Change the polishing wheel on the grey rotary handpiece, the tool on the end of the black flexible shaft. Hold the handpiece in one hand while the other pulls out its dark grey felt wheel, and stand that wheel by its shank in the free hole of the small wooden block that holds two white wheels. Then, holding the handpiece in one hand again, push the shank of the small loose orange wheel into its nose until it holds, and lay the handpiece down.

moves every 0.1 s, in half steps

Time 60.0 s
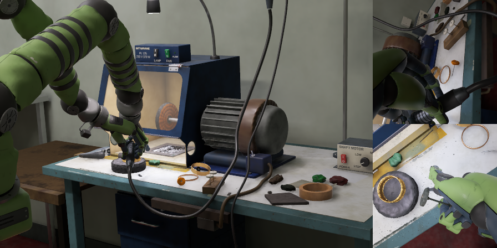C511 R438621728435563542573567513000t561617589i522543564m505540569e445514621 L450618708512585551401513502025t515477647i523438645m507437645e389498631

Ri500501496m500501496 Lt500501500i499498500m500498500
Rm500501496 Lt500501500i500497500m500498500
Ri501501496m500501496 Lt500503500i500496500m500496500
Rm500501496 Lt500510499i500493499m500493499
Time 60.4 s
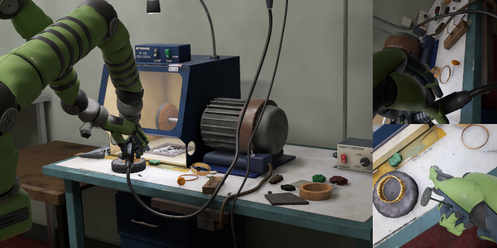C511 R439621728435563542573567512000t561617589i522541562m505539567e445514621 L450618708512585551401513502031t514480647i522435645m507434645e389498631

Ri500501496m500501496 Lt501511499m500495499
Rm501501496 Lt501510499i501497499
Ri500501496m501501496 L496496502t500503500
Rm500502496 Lt500499500
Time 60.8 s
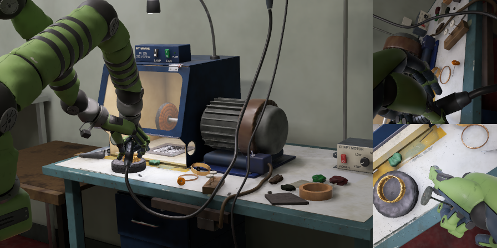C511 R438621728435563542573567512000t561617589i522540559m505537563e445514621 L451618708512585551401513502047t515491646i523430644m507429644e389499631

Rm500502496 Lm499500500
Rm500502496
hold
Rm500502496
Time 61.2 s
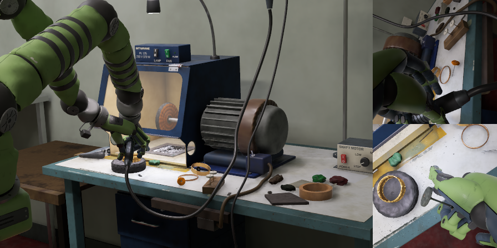C511 R438621728435563542573567512000t561617589i522539558m505536560e445514621 L450618708512585551401513502045t515489646i523430644m506429644e389499631

hold
Rm500502496 Le486492527
Le474484548
Rm500502496 Le461476570
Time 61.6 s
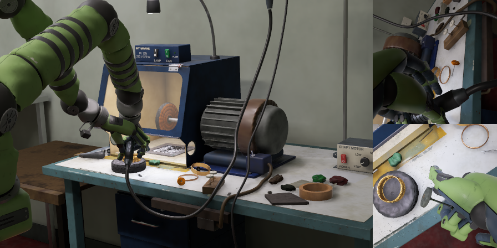C511 R438621728435563542573567512000t561617589i522539557m505536558e445514621 L450618708512585551401513502045t515489646i523430644m506429644e388498633

Le452474584
Le449476588
Rm500502496 Le447480587
Le447484587
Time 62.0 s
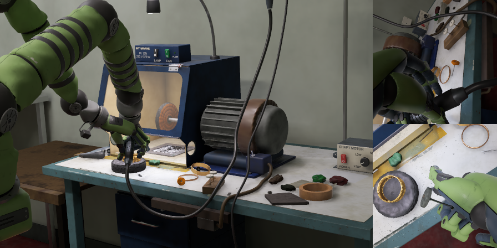C511 R438621728435563542573567512000t561617589i522539557m505535557e445514621 L450618708512585551401513502045t515489646i523430644m506429644e382495643

L494492498495502494500t500501500i500499500m500499500e444486588
L485486487494510481500
L475482476493518468500
L468478468493522461500
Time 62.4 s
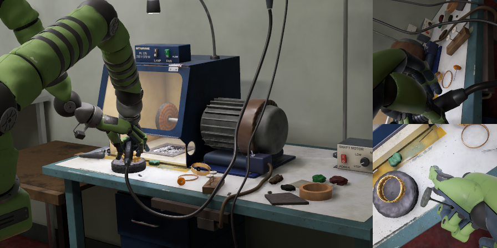C511 R438621728435563542573567513000t561617589i522539557m505535556e445514621 L449617707519584550402519506047t515490646i523429644m506428644e374492654

L464480468491522457500t500499500
L461484473489518456500t500494501i499504500m500502500
L455488484485512455500t500499500i499500500m501500500
L450492499479506456500t500494500i499504499m500503499
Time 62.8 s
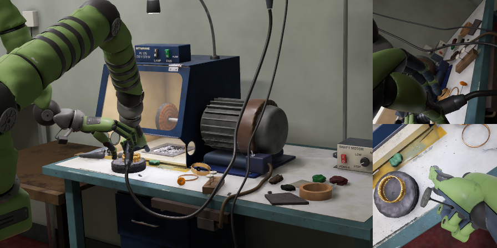C511 R438621727434561544572568514000t561617589i522539557m505535556e446514620 L444614702546578542411544514043t515487647i523430644m506429644e365493666

L443496512476500457500t500501499i501500500m500501500
L439498521472496459500t500501500
L437500527471492458500
L437500527470492460500i500499500
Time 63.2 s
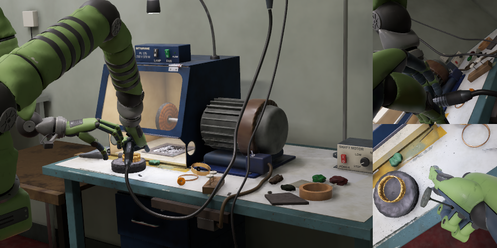C511 R438621727434561544572568514000t561617589i522539557m505535556e446514620 L436613705562572532424564504042t515487646i524431643m506430644e357498679

L439502526470492460500
L439502526470492460500
L439502526470492460500
L441502525470492460500
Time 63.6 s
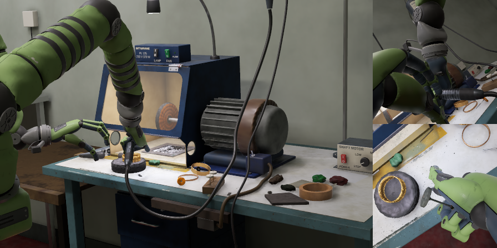C511 R438621727434561544572568514000t561617589i522539557m505535556e447514620 L427613709575561524440579489042t515488646i523430643m506430644e348507690

L447502524470492462500e459562549
L454500524468490466500e462556542
L462498523466488469500t500497500i500503500m500503500e464546534
L469496520465488473500t500495501i499503500m500502500
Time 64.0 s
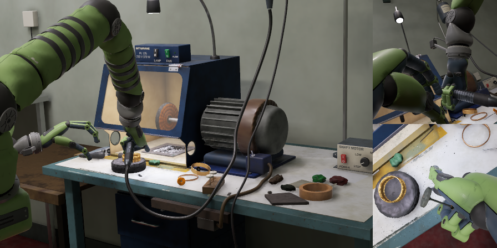C511 R438621727434561544572568514000t561617589i522539557m505535556e447514620 L421613713584550519456585471039t515486647i523432643m506432644e341516697

L476494520462486478500t500499500i500500501m500501500
L485492519461486483500t500497500i500501500m500501500
L491490520457486488500t500490500i499506498m500504499
L498490520455486491500t500499500i500502500m500501500
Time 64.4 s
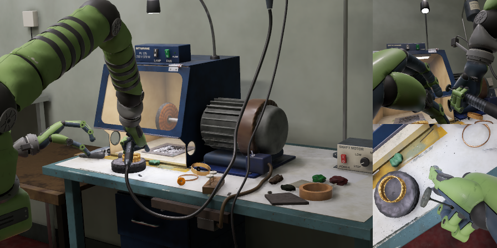C511 R438621727434561544572568514000t561617589i522539557m505535556e447514620 L418612716588546515467580450029t515479647i522436643m506435643e336518700

L502488521454484493500t500503500
L506486519453484494500
L506486519453484494500i500499500
L506486519453486494500
